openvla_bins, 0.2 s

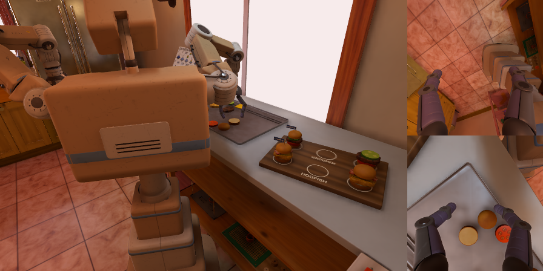R 143 -100 1137, 4 99 14, -100 3 6, 73, tips 0 -45 146, 0 45 146. L -614 -126 1037, 5 87 48, 99 -11 9, 126, tips 0 75 146, 0 -74 147. Base. Camera 572, -5 -87 -49

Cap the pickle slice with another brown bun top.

108 129 156 129 140 136 149 128 128 128 128 128 128 128 128 128 128 128 128 255 128 128 128 128 128 128 128 128 128
